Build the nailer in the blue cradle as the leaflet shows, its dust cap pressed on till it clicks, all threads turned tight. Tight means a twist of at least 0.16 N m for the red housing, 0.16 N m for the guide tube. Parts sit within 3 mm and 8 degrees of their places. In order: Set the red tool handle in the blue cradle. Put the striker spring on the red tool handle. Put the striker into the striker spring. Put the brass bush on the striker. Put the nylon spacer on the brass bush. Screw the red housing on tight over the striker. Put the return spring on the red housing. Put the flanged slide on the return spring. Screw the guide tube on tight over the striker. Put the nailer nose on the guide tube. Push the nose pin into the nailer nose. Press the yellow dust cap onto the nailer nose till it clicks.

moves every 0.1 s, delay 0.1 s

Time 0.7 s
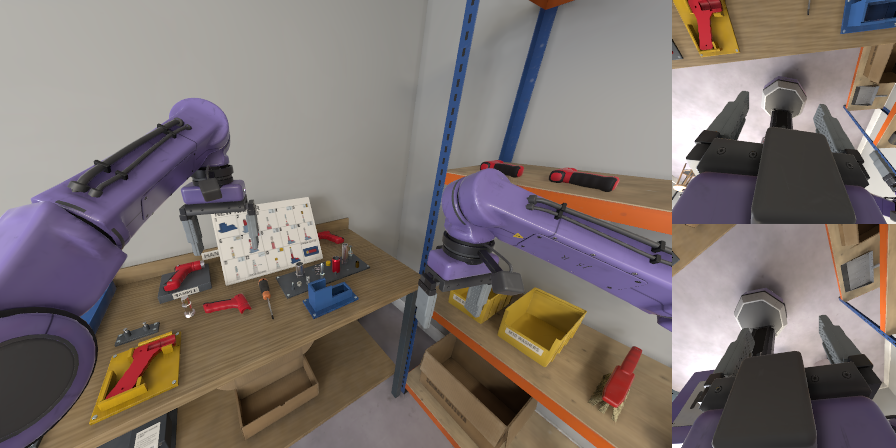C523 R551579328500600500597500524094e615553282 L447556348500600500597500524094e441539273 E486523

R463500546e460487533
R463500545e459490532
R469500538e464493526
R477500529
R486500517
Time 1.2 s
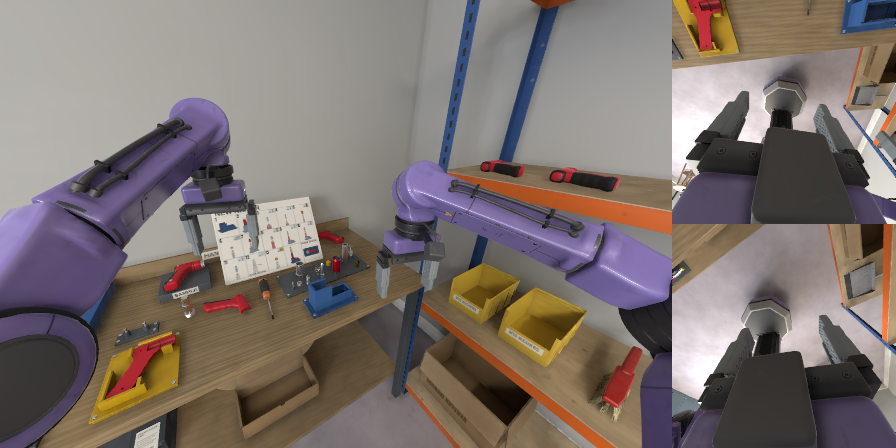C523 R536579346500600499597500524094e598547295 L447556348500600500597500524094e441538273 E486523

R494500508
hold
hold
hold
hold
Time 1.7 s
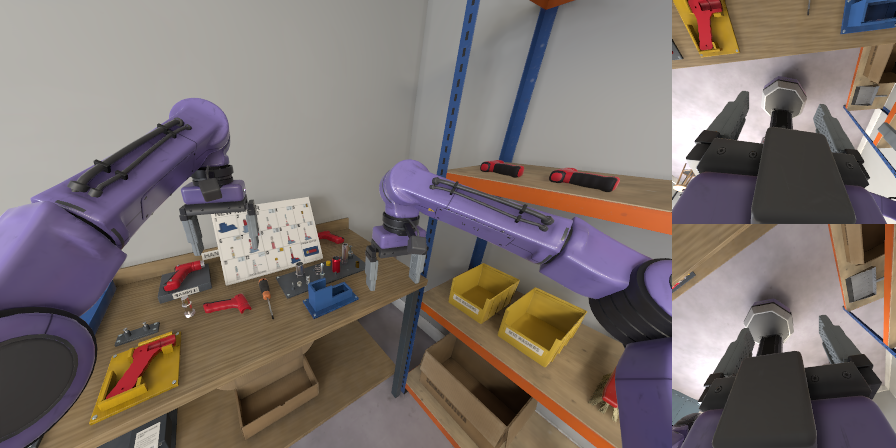C523 R533579351500600500597500524094e594547298 L447556348500600500597500524094e441538273 E486523

E491510
E468535
E441565
E423585
E426582
E448558
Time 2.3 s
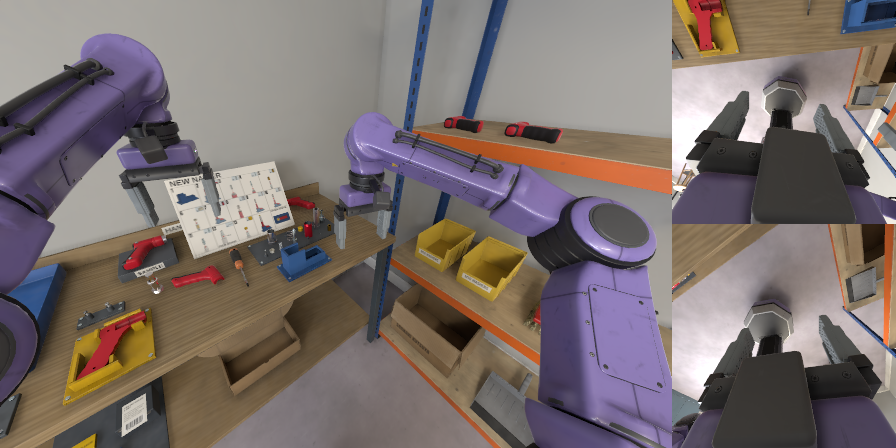C531 R516576354500600500593500537094e584543310 L431553340500600500593500537094e435535265 E478532

hold
hold
hold
hold
hold
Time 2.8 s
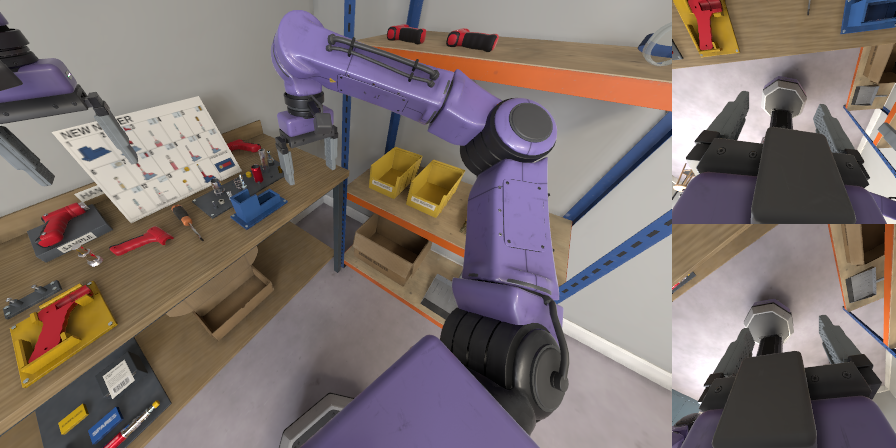C546 R487570357500600500582500557094e563538329 L408547324500600500583500557094e429530252 E466546

hold
R499499500
R499495500e499495500 L500495500e500495500
R500488500e500488500 L500488500e500488500
R500478500e500479500 L500478500e500482502
R501470499e499473499 L500470499e500483507
R500467499e499470498 L500467499e501484509
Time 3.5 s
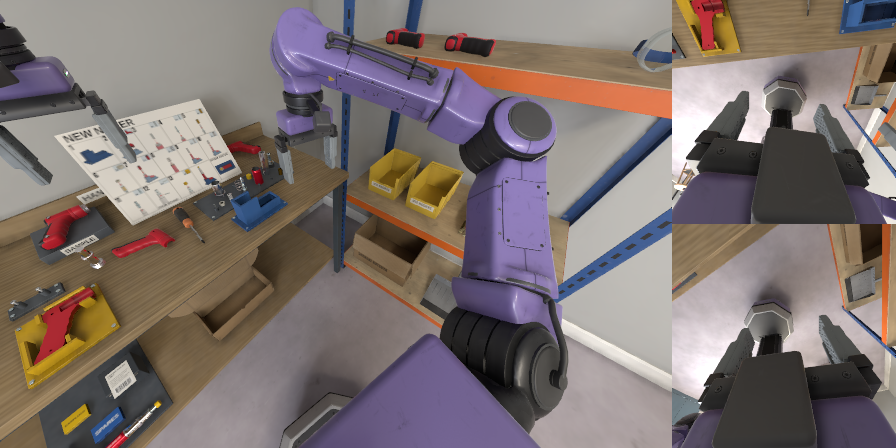C546 R487570357500600500582500557094e563539329 L408547324500600500583500556094e429531252 E466546

R500470499e499471499 L500469500e501481506
R500472500e500472500 L499472500e500476503
R500472500e500473500 L500472501e500474501
R500474500e501473501 L500474500e499468496
R500481500e501478502 L500480500e499463490
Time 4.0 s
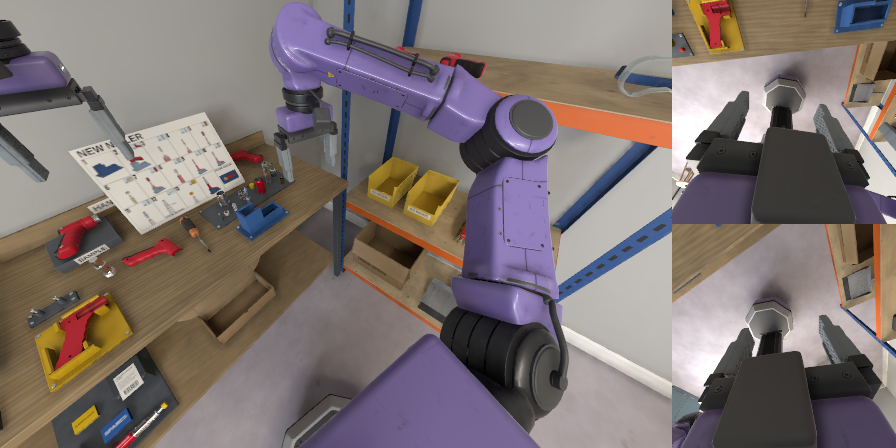C546 R487569357500600500582500557094e563538329 L408546324500600500582500557094e429534254 E466546

R500490500 Le499473491
hold
hold
hold
hold
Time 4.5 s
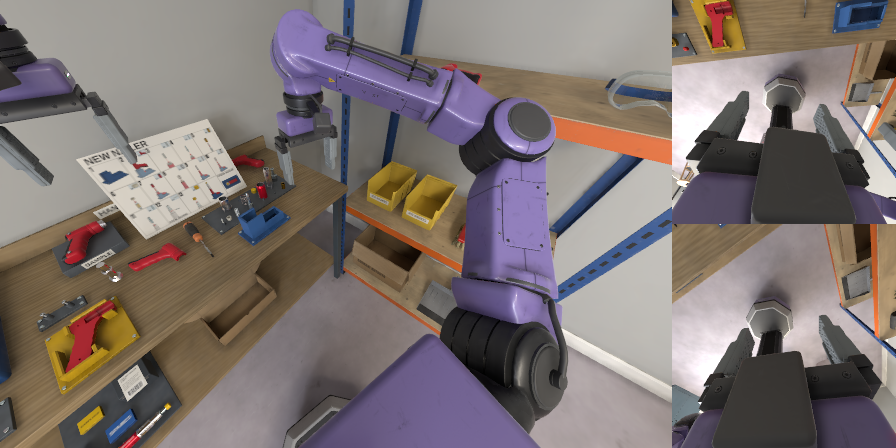C546 R487570357500600500582500557094e563538329 L408547324500600500582500557094e428530252 E466546

hold
B500500499
B502500492
B506500481
B510500468
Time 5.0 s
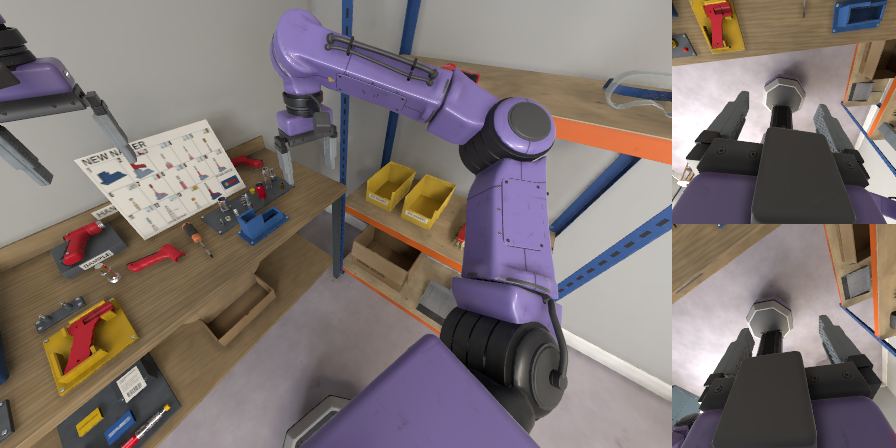C546 R487570357500600500582500557094e563538330 L408547324500600500582500557094e429530252 E466546

R502501502 L501501503 B513500456
L502501503 B516499446
B519499436
B521499429
R501500500 B523498423
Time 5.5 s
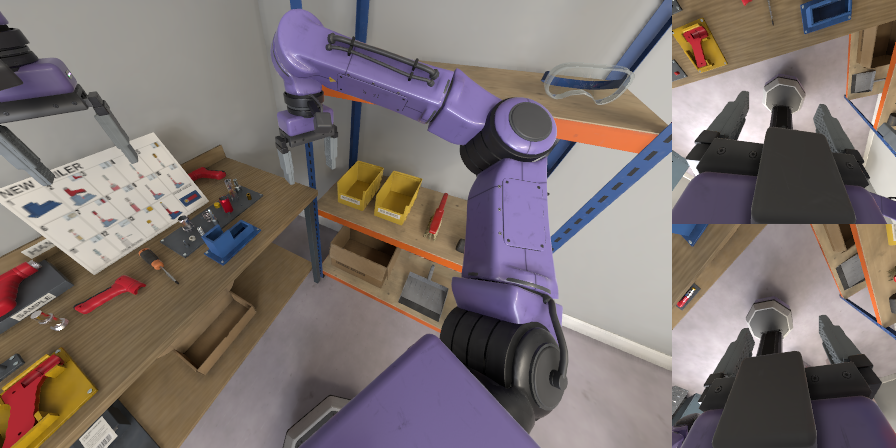C546 R487570357500600500582500557094e561538330 L408547325500600500583500556094e428530250 E466546

B525498418
L501500501 B526498416
R501500501 B525498416
B524498416
B524498420
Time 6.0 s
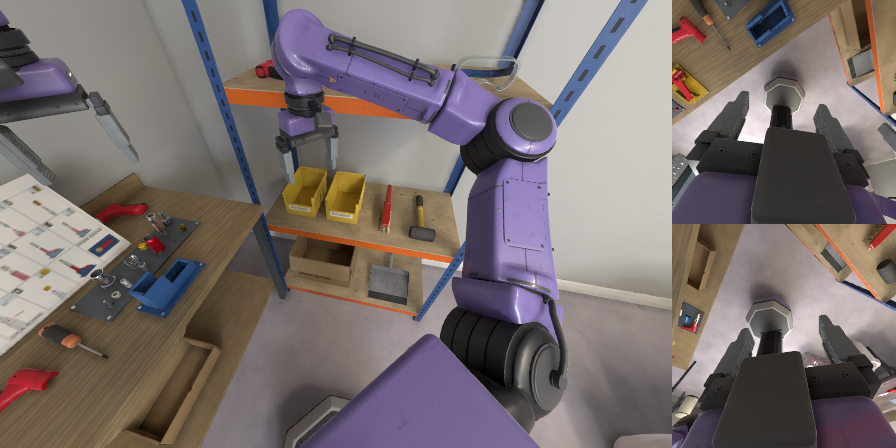C546 R488570357500600500582500557094e561538329 L408547325500600500583500556094e429530249 E466546

B523498426
L500499499 B521498433
B517499441
B515499451
R500499498 L500499497 B511499462
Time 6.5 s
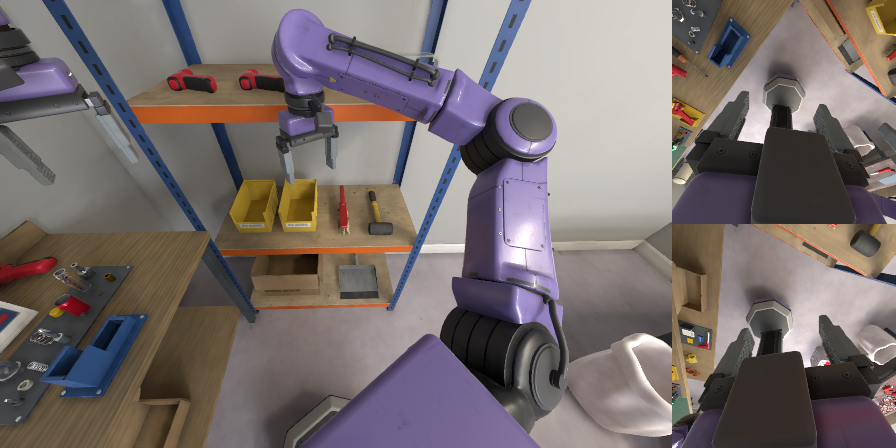C546 R488571357500600500582500557094e562538329 L408547325500600500583500556094e429530250 E466546

R499499498 B508499473
L498500498 B504499486
R497499498 L498499497 B502499498
B503499509
B505500518
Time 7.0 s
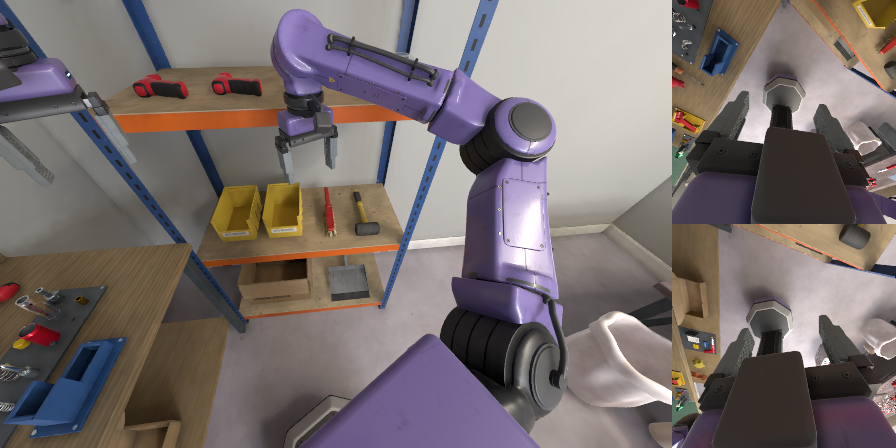C546 R487570357500600500582500557094e563538329 L408547324500600500583500557094e428529252 E466546

B509500527
L498501501 B511500537
B514500545
R498500500 B516500554
L498500499 B519501561
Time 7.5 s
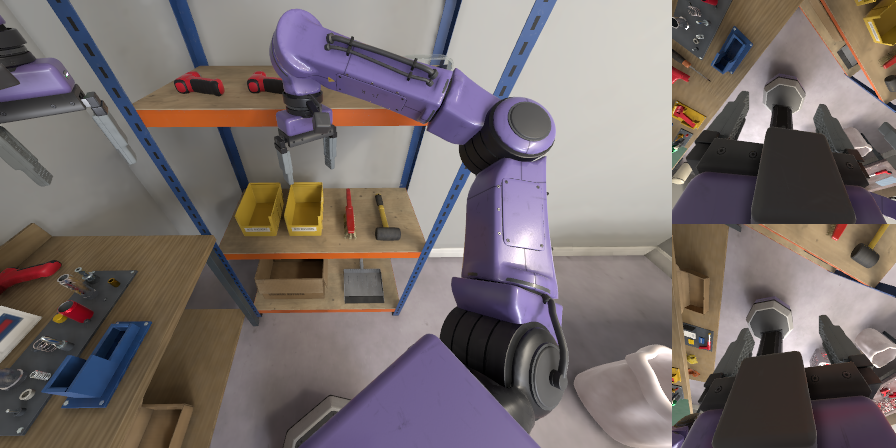C546 R487570357500600500582500557094e565538327 L408547324500600500583500557094e429529252 E466546

L498500499 B522501569
R498500500 B524501574
B525501579
B526502586
L499499498 B527502590
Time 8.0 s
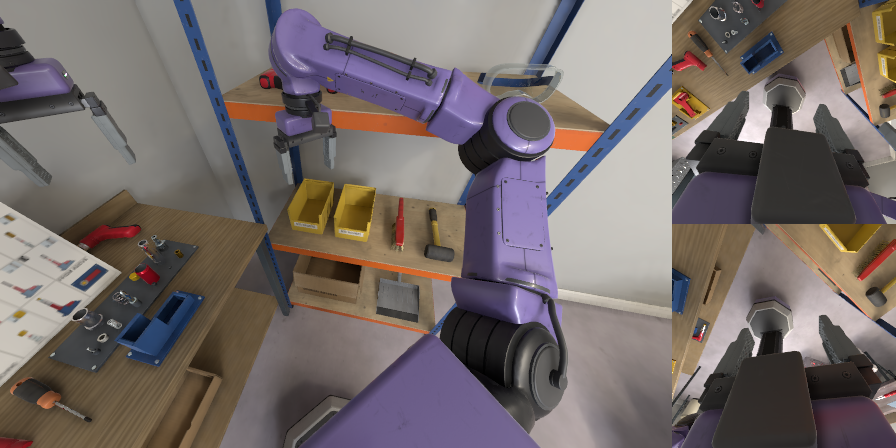C546 R486570357500600500582500557094e563538329 L407547324500600500582500557094e428529251 E466546

B528502592
B528503592
B529503594
R499500499 B529503593
B528503590
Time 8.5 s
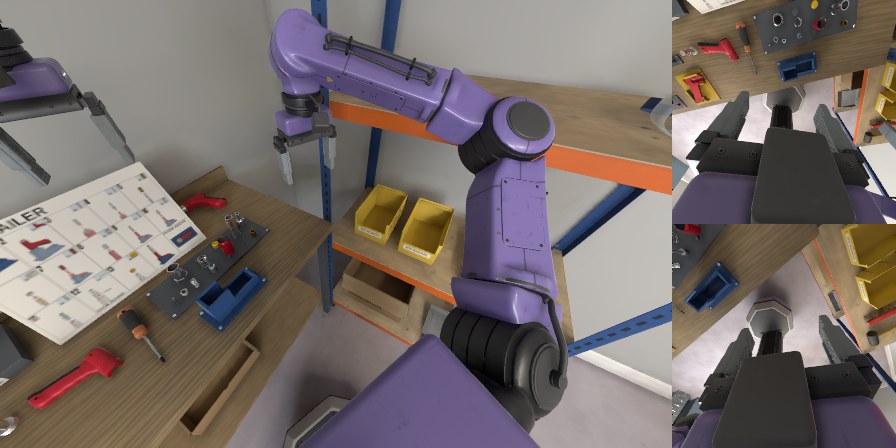C546 R486570357500600500582500557094e567538326 L407547324500600500582500557094e430529252 E466546

L500500499 B527503588
B526503583
R501499499 B526502577
B524502572
B522502566
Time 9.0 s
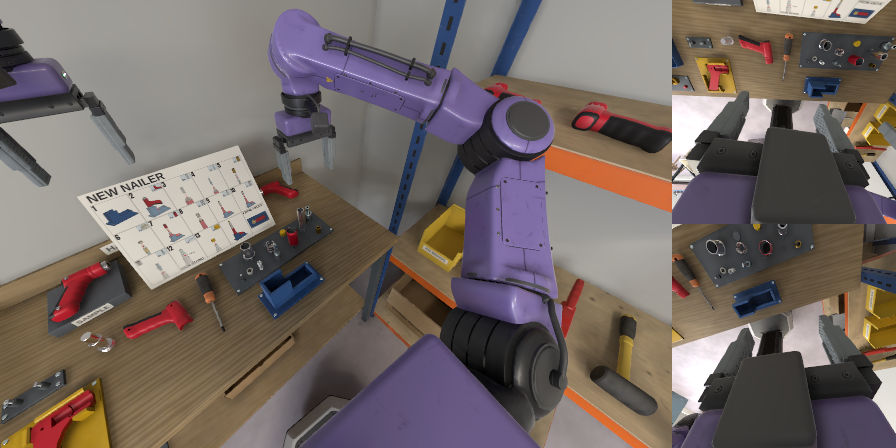C546 R486570357500600500582500557094e566538327 L407547324500600500582500557094e430529252 E466546

B519502561
R501499498 L501499499 B517502552
B514501544
R502499499 B511501535
B509501526
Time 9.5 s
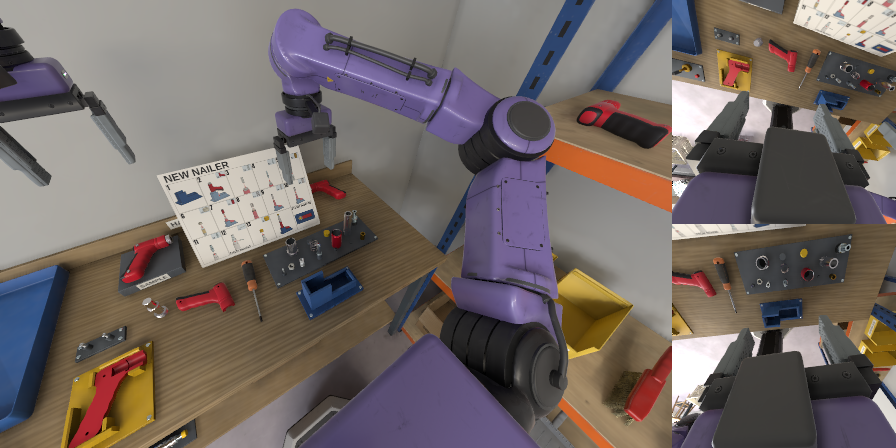C546 R487570357500600500582500557094e565538328 L407547324500600500583500556094e430529252 E466546

B506501518
R502500500 L502500501 B503501509
R502500500 B501501509
B500501520
L500499499 B500501538
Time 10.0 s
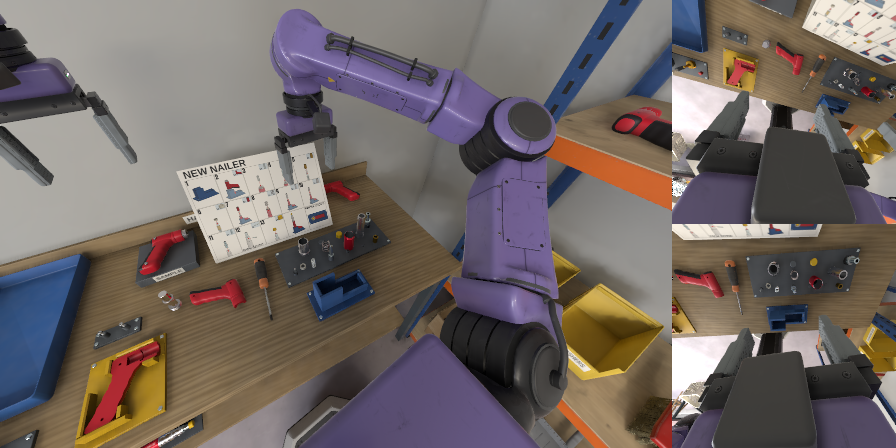C546 R487570357500600500582500557094e564538329 L408547324500600500582500557094e429529252 E466546

R497500499 L497500498 B500501555
R495499498 B500501566
B500501571
R499499499 L499500498 B500501570
B500501565
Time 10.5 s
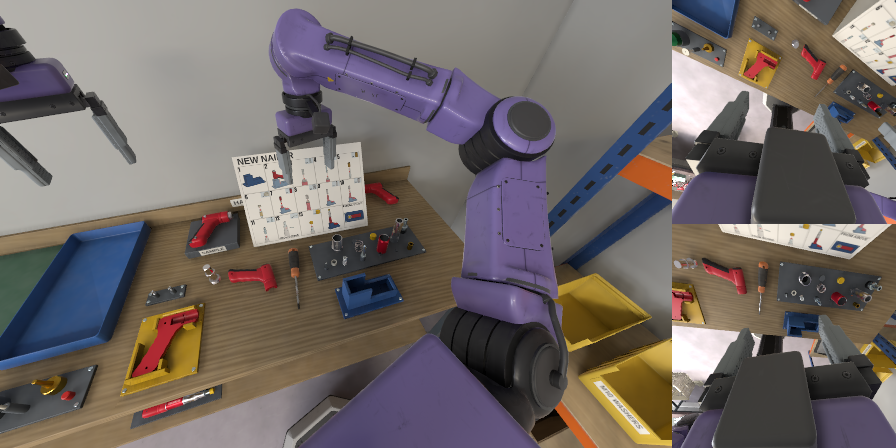C546 R487570357500600500582500557094e566538328 L408547324500600500583500556094e430529254 E466546

B499501553
B499501538
R501500500 L502500501 B499501520
R503500500
hold
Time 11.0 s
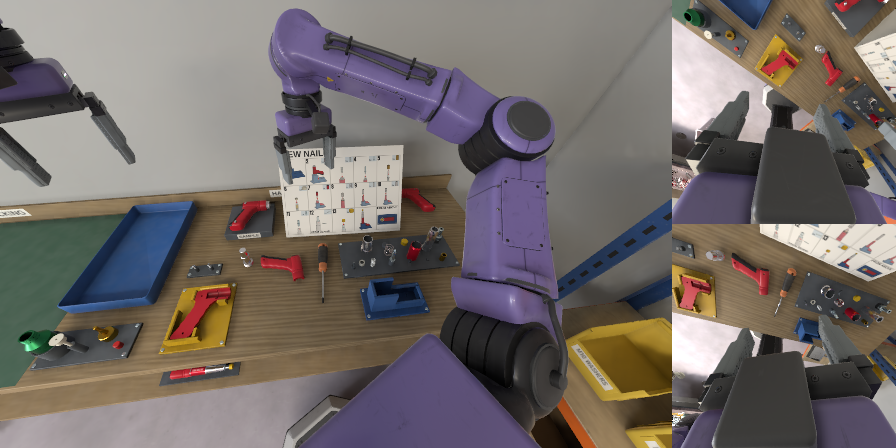C546 R487570357500600500582500557094e563538329 L408547324500600500582500557094e429528251 E466546

R503500501
hold
L499500500
hold
hold
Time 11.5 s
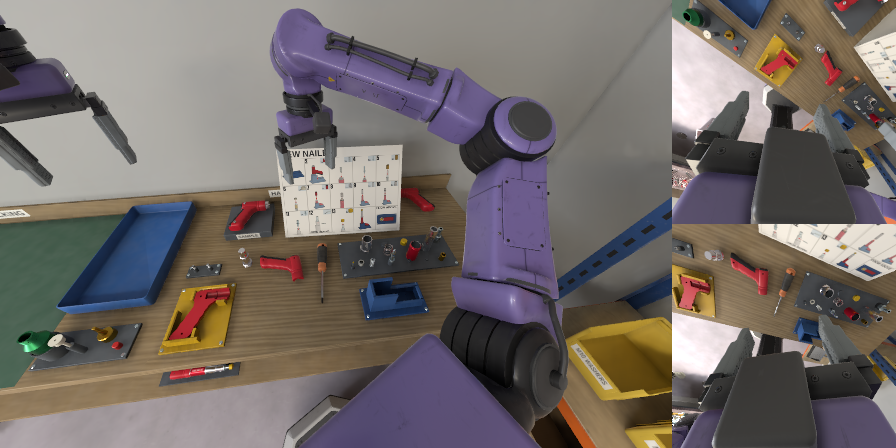C546 R487570357500600500582500557094e563538329 L408547324500600500583500556094e429529252 E466546

hold
hold
hold
R506502504501500500500 B500500500
R514505509502500501495
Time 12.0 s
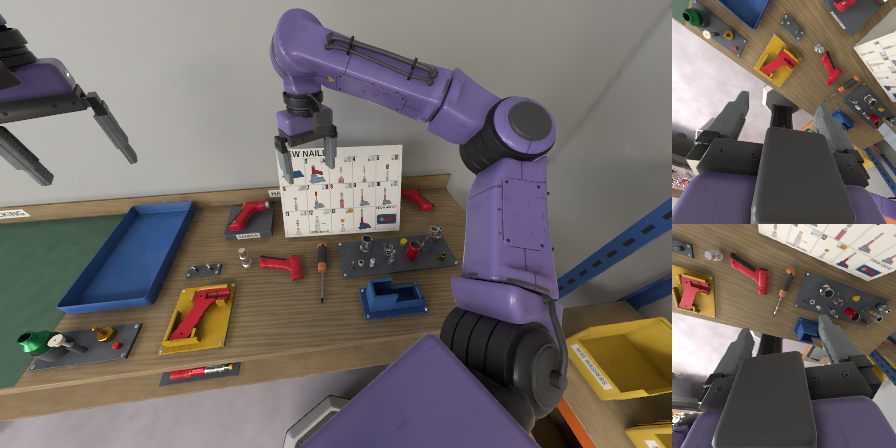C546 R487570357500600500582500557094e563538329 L408547324500600500582500557094e428529252 E466546

R528510518504501502500
R539514525505502503495
R548519530506502504500e543529499
R552522532506502504496e545534497
R553524532507502504500e544537494
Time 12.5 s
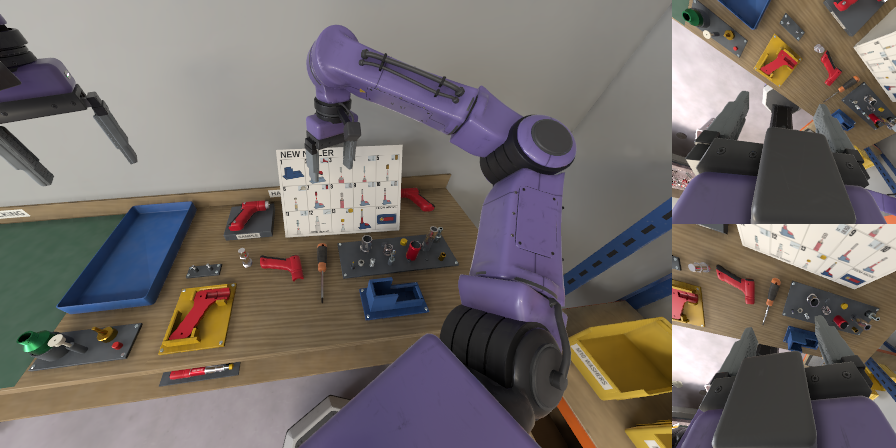C546 R501576366496600506583500555080e574544329 L408547324500600500582500557094e428529252 E466546

R552525532507502504495
R552526532507502504500
R552528532507502504496
R551529531507502503500
R551530530508502503496
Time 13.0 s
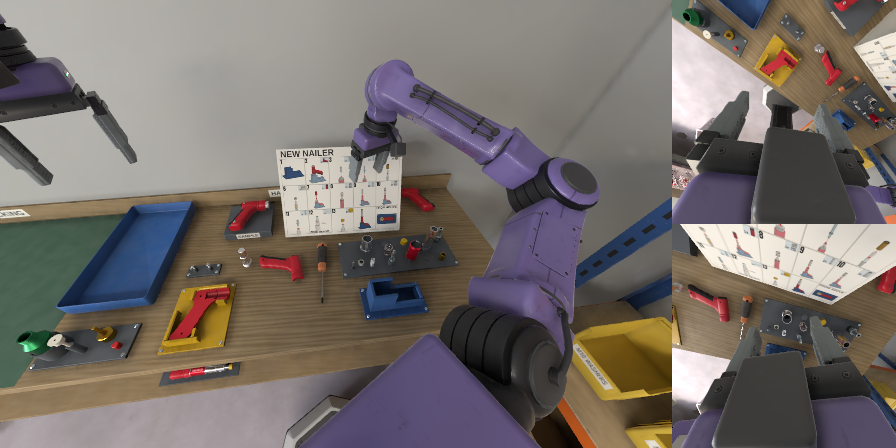C546 R523587380490598517585500553071e592559325 L408547324500600500582500557094e428530252 E466546

R550530530508502503500
R550532530507502504496
R549532530507502504500
R549533529507502504497
R549534529508502504500
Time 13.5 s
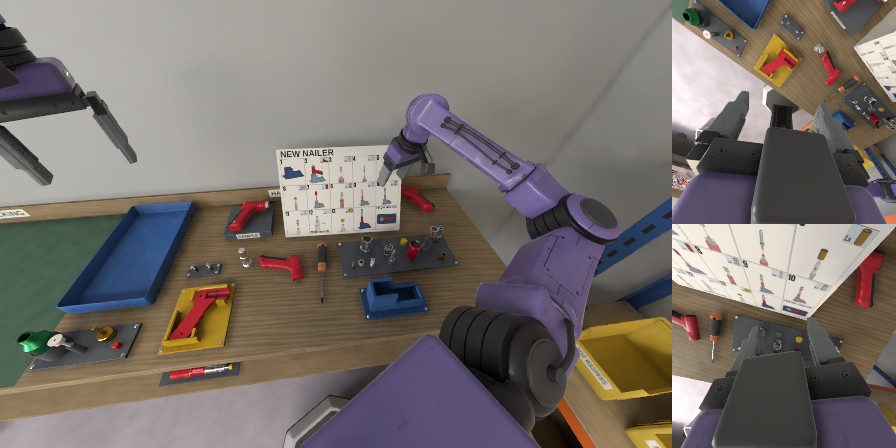C546 R544600393485595527586499550060e603571317 L408547324500600500582500557094e428530252 E466546

R549535529508502504500
R548536529508502504500
R547536529507502504500
R546537529507502504500
R545538529507502504500
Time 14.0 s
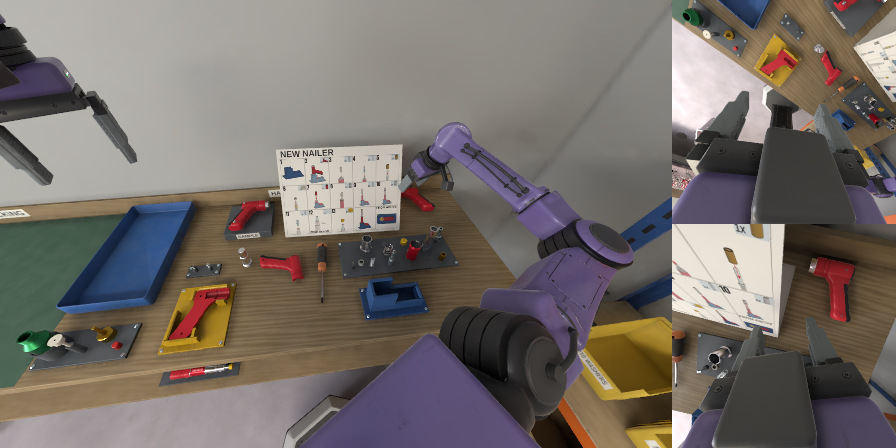C546 R563614404480591536588500548060e609579309 L408547324500600500582500557094e428530252 E466546

R544539529508502504500
R543540529508502504500
R540540530508502504500
R536538529507502504500
R527531525506502503500
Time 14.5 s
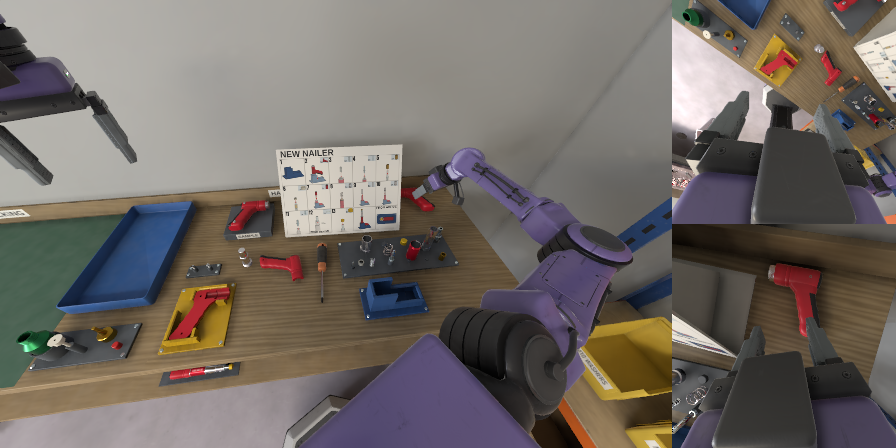C546 R583632418476585547589500546060e609581308 L408547324500600500582500557094e428530252 E466546

R517521520
R507511512503501501500
hold
hold
hold
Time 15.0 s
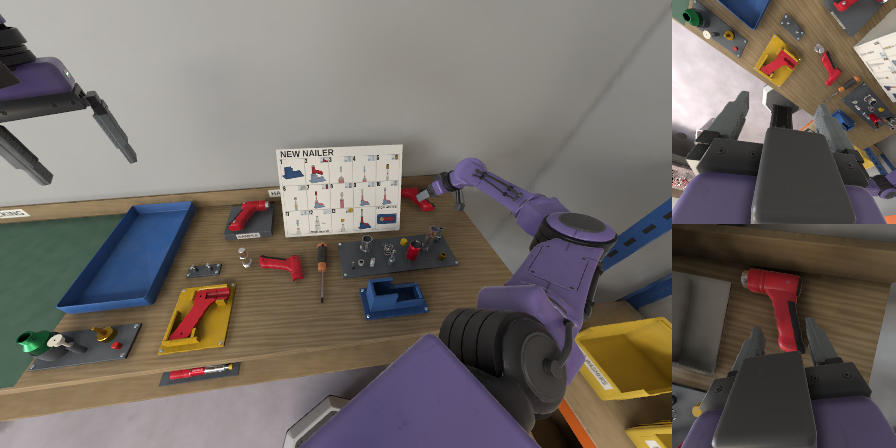C546 R590640424474582551589500545060e606578313 L408547324500600500582500557094e429530252 E466546

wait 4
R499499500
hold
hold
R501506503500497500500
R502513506500495500500
R500522512500495500500
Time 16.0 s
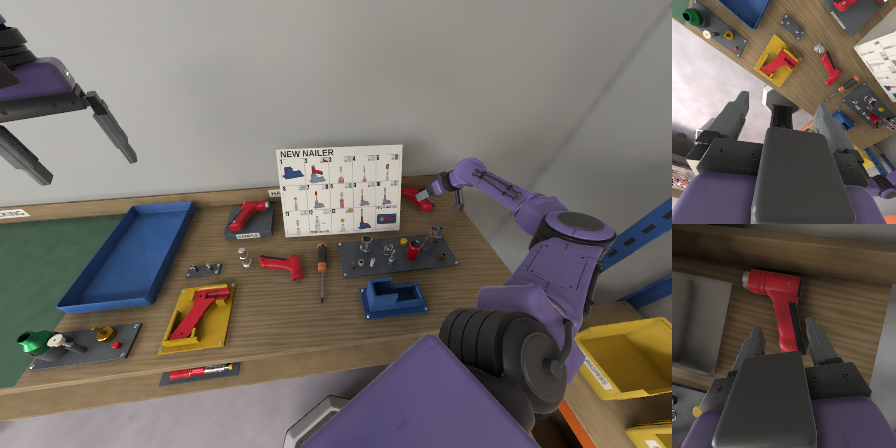C546 R589641425473582551589500546060e606578314 L408547324500600500582500557094e428530252 E466546

R495528517
R493526517
R493521513
R496512507
R497505503500500500460
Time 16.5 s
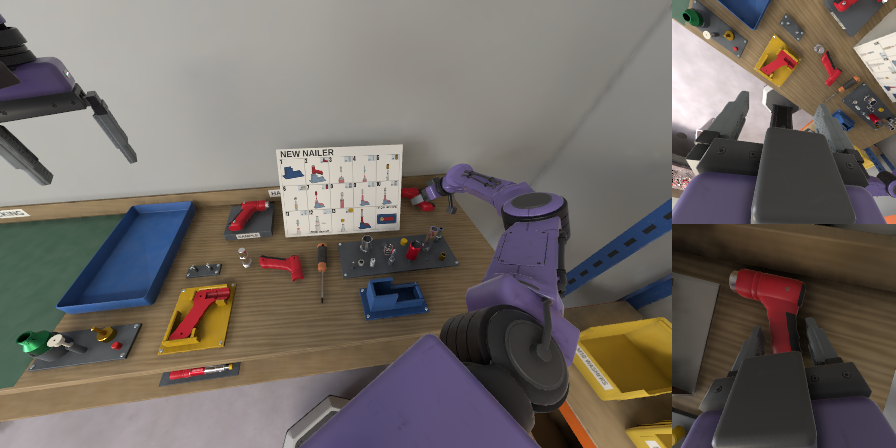C546 R588651430472582550587500549060e596575324 L408547324500600500582500557094e429530252 E466546

R499501501500500500460
R500500500500500500460
R500500500500500500490
R500499499500500500490
R502494495500500500490
R504486488
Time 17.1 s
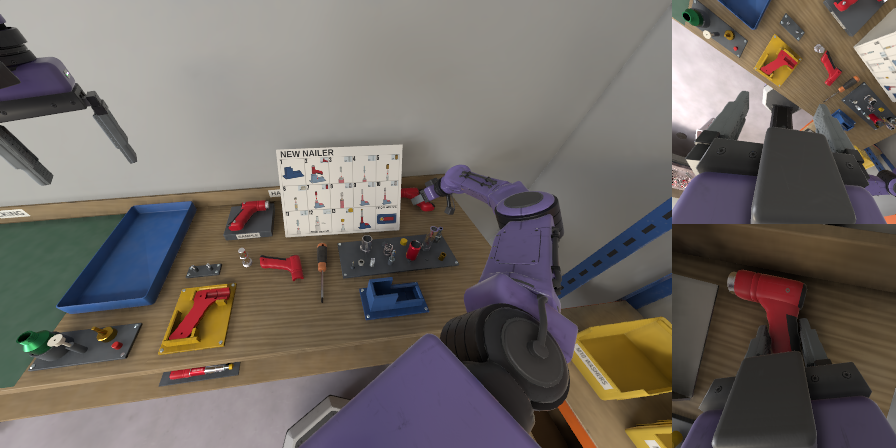C546 R587652431472582550587500549043e594576326 L408547324500600500582500557094e429530252 E466546

R506472476
R507461466e547517451
R508452459e546528443
R510447457e535533446
R513445456500499500500
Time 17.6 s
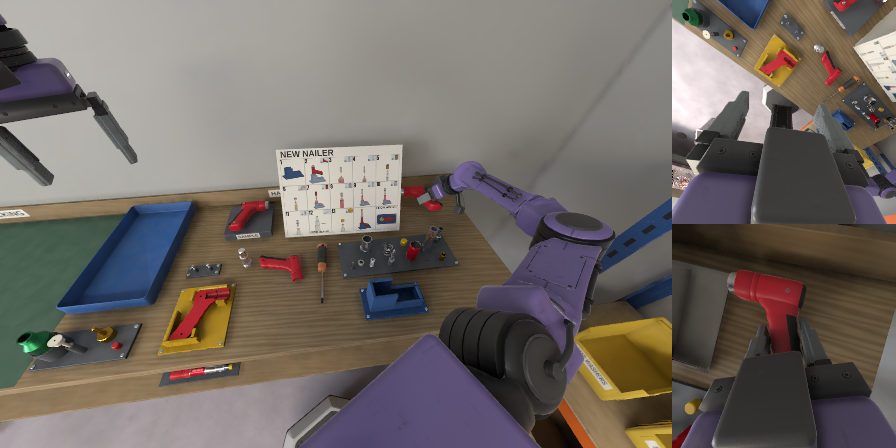C546 R589641421472582549587500549043e607580311 L408547324500600500583500556094e428529252 E466546

R509446455498498501500
R492455453493492505500
R472463451488486509500
R453473453484481512500
R443479455482479512500
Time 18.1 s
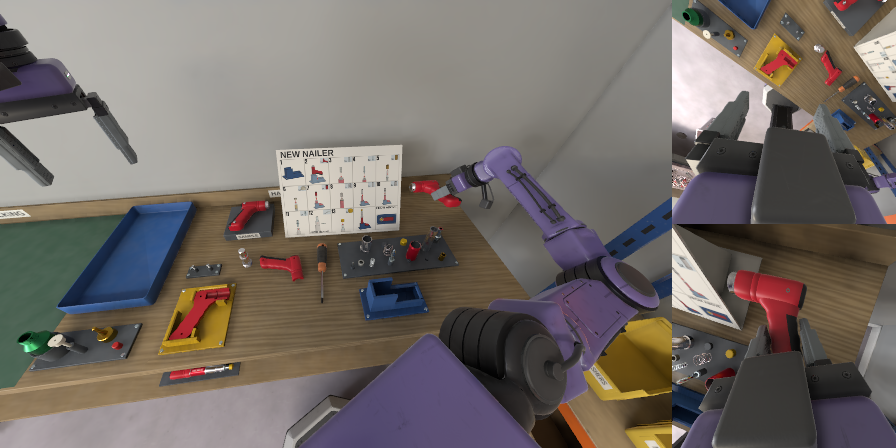C546 R589621402465584542583507555043e615588296 L408547324500600500583500557094e428529252 E466546

R438483457481479513500
R437485458481479513500 L501500500500500500497
R436485459481479513500 L507503500501501500500
R437486459482479513500 L516507500502503500489
R437487460482479513500 L530513501505506500500
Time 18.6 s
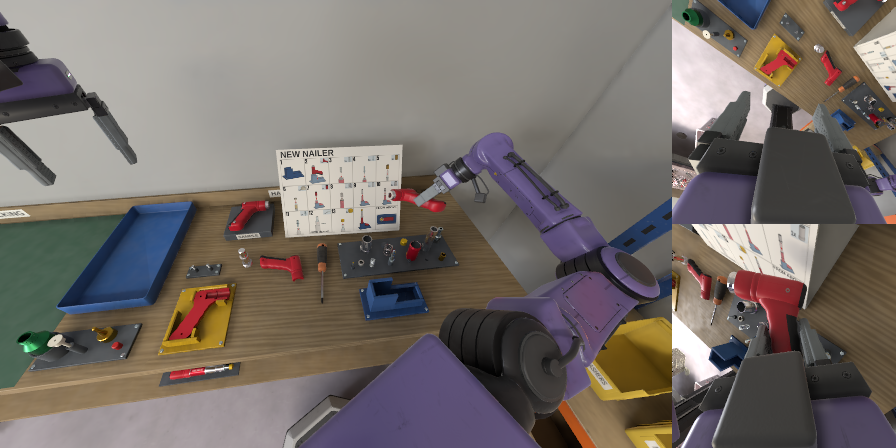C546 R565614383443582506561537571043e614584299 L408548324500600500583500556091e429529251 E466546

R437488460481479513500 L544519502507509500491
R437488460481479513500 L554524503509511500500
R437488461481479513500 L559526503509512500491
R437488462481479514500 L560528504509513500500
R437488463481479514500 L560528503509513500492e515485479
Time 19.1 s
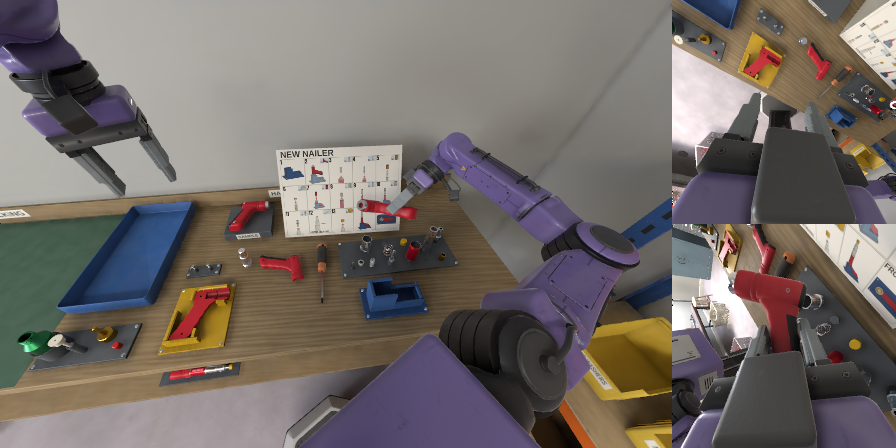C546 R538609367433567467529564571043e609578309 L426556326500600509589496545064e437515239 E466546

R438488463481480513500 L561528503509513499500e505490483
R439488463482480513500 L562527503510512499500e501493487
R439488463482480513500 L561526503510512499500e501496492
R440488464481480513500 L561526504509512499500e501498497
R441489466481480513500 L560526504509512499500e498502503
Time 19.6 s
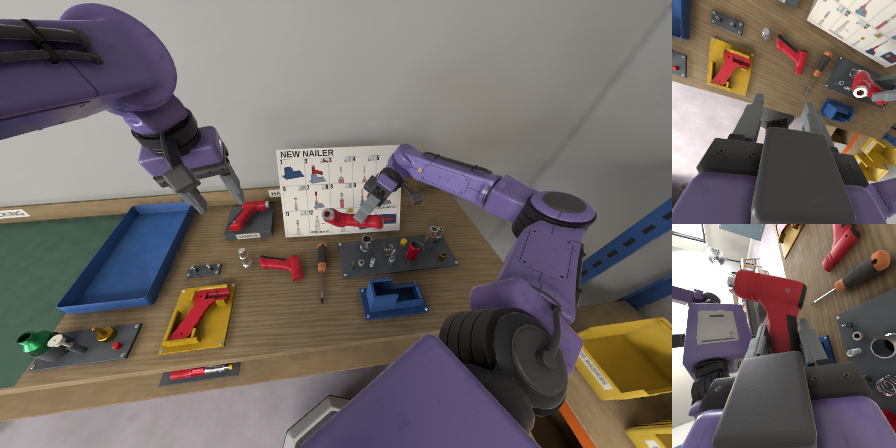C546 R512605351439541433496584555043e597572323 L452568327503597523596491527056e442510232 E466546

R444490468482481512500 L557525505508512499500e501503507
R454493474486485510500 L546520505507510499500e500504508
R467495481490489507500 L532513504505507500500e499504508
R482497489494495504500 L518506502e497504506
hold
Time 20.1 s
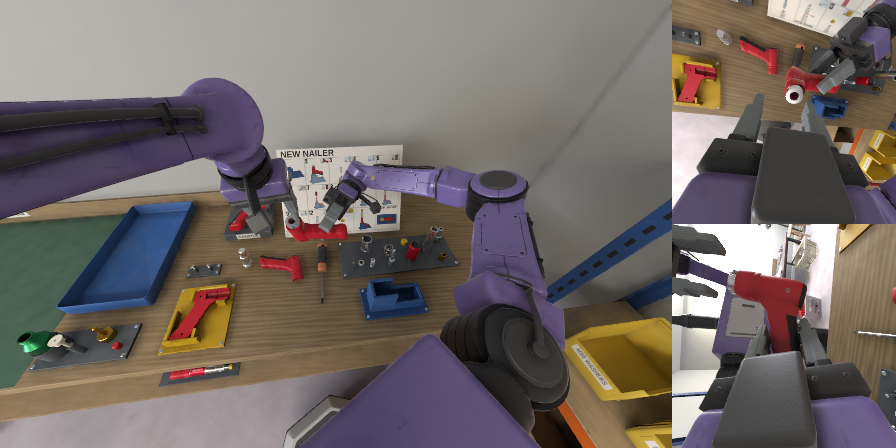C546 R491602339455515412472591530043e578570335 L474577329507594532599489510056e442512234 E466546

R498498498499500501500 L502500500
hold
hold
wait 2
B500500496
B500500485
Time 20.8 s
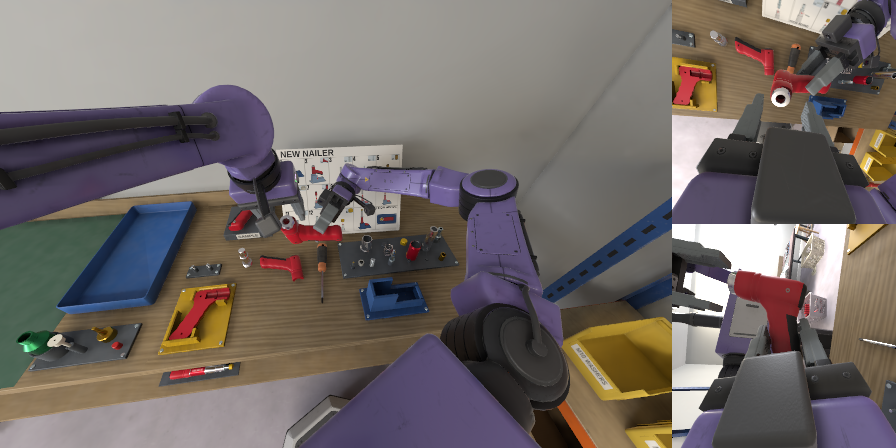C546 R489601338456512411470591527043e575570336 L476578330508594533599489509056e441512235 E466546

B500500468
R502499500 L502500500 B500500451
B500500438
R503499500 L503500500500501500500 B500500429
R502499500 B500500425
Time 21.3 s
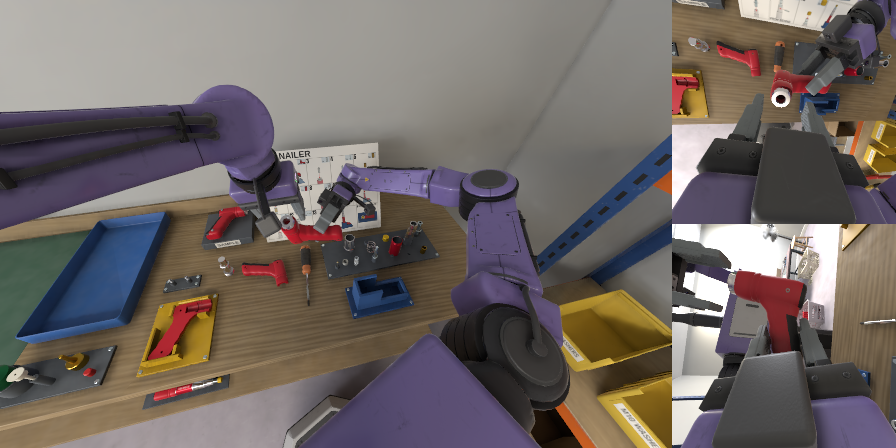C546 R489601338456512411470591527043e576570336 L476578330508594533599488509056e442512235 E466546

L501499499 B500500425
R500499499 B500500431
B500500440
L499500499 B500500453
R498499499 B500500469
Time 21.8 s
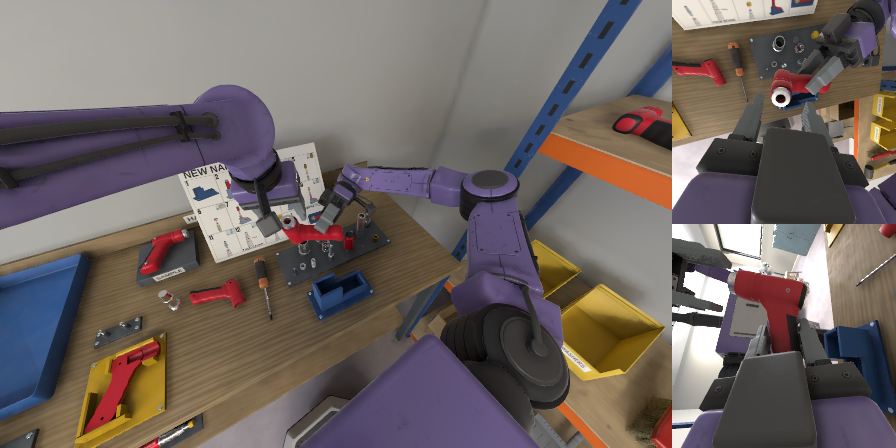C546 R489601338456512411470591527043e576570335 L477578330508594533599489509056e441512235 E466546

L497500499 B500500487
R496499499
hold
L499500499500499500500
hold
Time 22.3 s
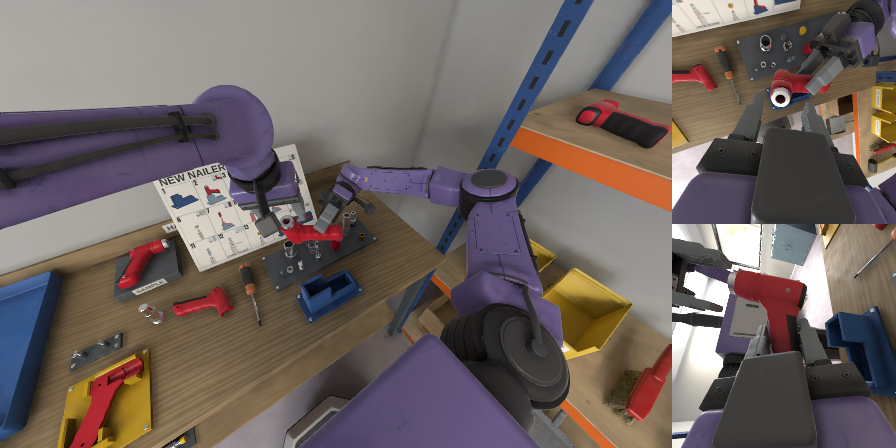C546 R489601338456512411470591527043e576570336 L476578330508594533599488509056e441512235 E466546

hold
hold
R500499499
hold
hold
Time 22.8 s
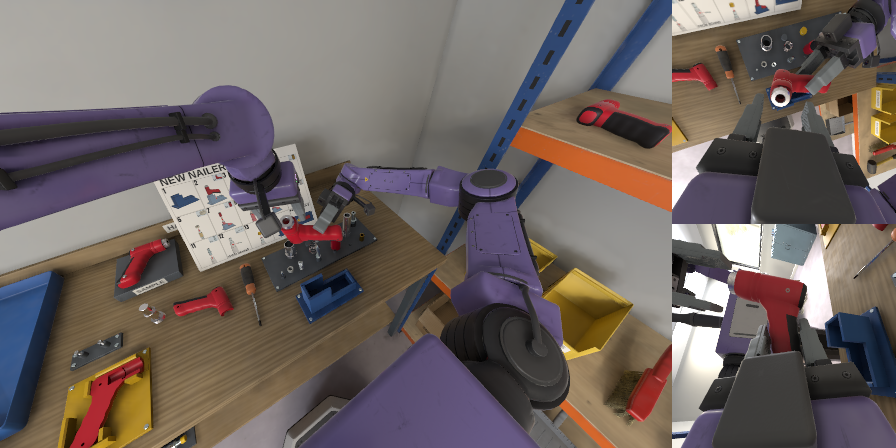C546 R489601338456512411470591527043e575570336 L476578330508594533599489509056e441512235 E466546

hold
L498505501
L497511503501501499500
L497521506
L499527509
L501526509
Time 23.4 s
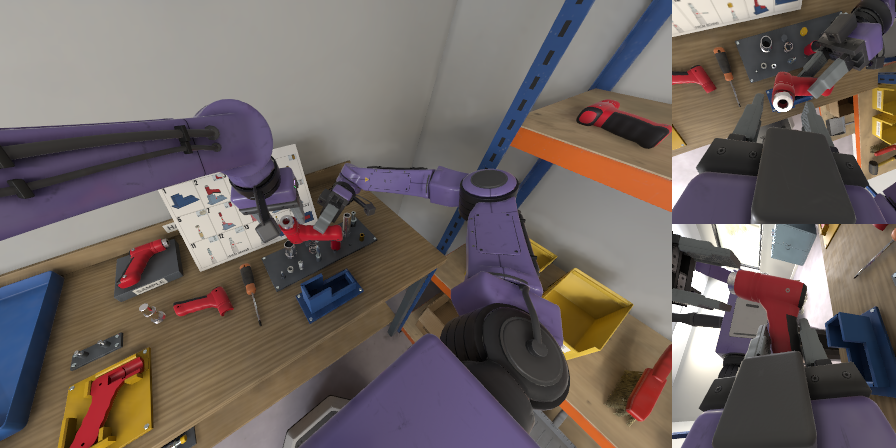C546 R489601338456512411470591528043e576570336 L476582331509594534599488509056e441513236 E466546

L502520507
L502512504
hold
hold
L499500500
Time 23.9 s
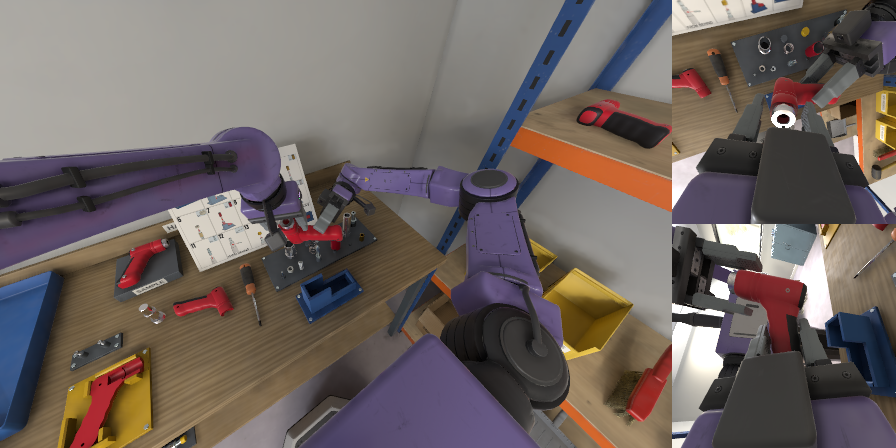C546 R489601338456512411470591527043e575570336 L476589334509594534599488508056e442515240 E466546

L500500500500500500460
L500500500500500500460
L500500500500500500460
hold
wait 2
L500500499500500500460
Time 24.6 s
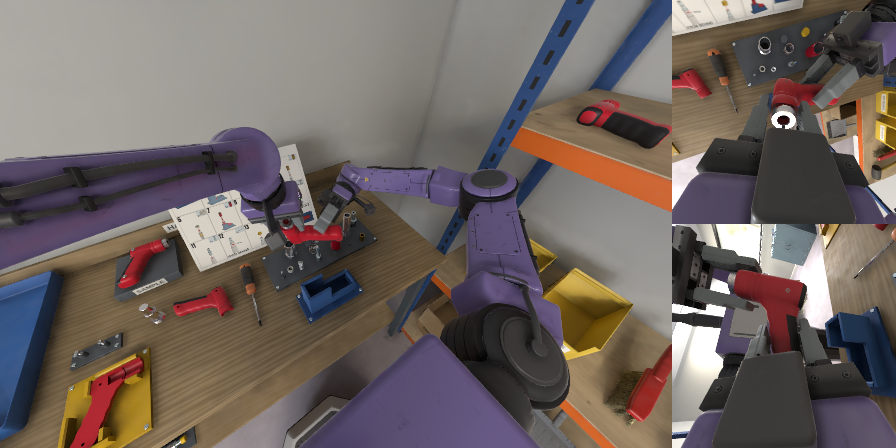C546 R489601338456512411470591528043e576570336 L476589334509594534599488508035e442515240 E466546

L500500499500500500490
L500499499500500500490
L500499499500500500490
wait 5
R500500500500500500516
hold
hold
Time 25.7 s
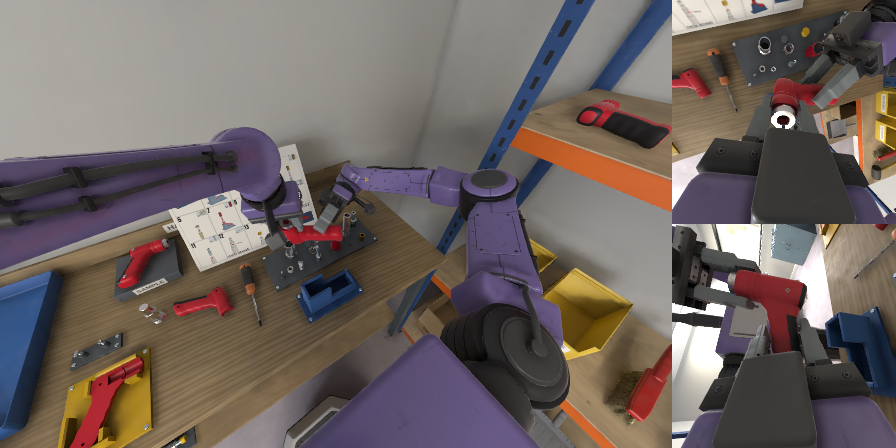C546 R489601338456512411470591528057e575570336 L476589334509594534599488509035e442515240 E466546

hold
R500500500
R503499506
R507498514
R513497526502500500500
R516496532503499499500
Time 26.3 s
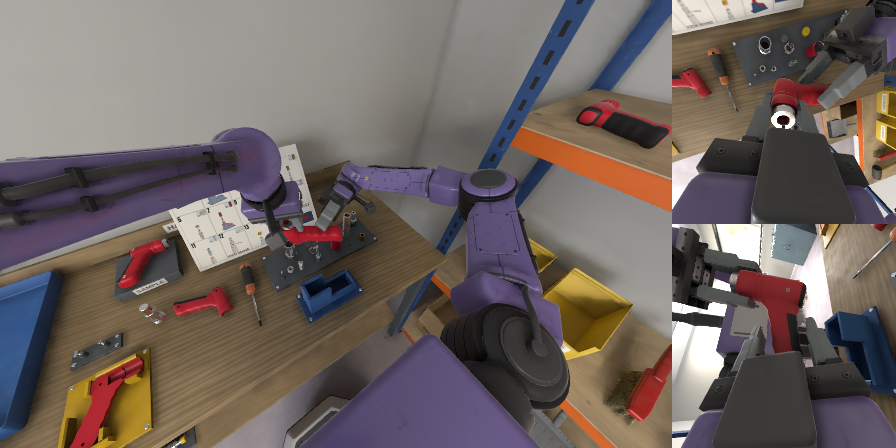C546 R490601340456512411470591527059e575570336 L476590334509594533599488508035e442515240 E466546

R513497526504499499500 Le485505504
R507498513 L500499499500500500500e472511509
Le461518514
Le460522515
L500499500e460527516
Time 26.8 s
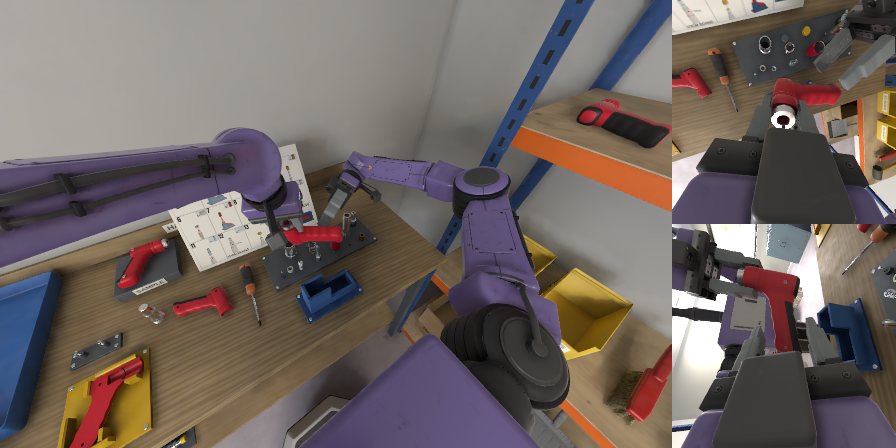C546 R494600349457516411470590531059e572570337 L476590333508594533599489509035e435518242 E466546

Le463531517
Le465535518
R502501503505498500500 L502501498499498499500e476529515
R505502507513495498500 L505505493496495499500e491517511
R507503512522492497500 L511511487493490500500e507504508
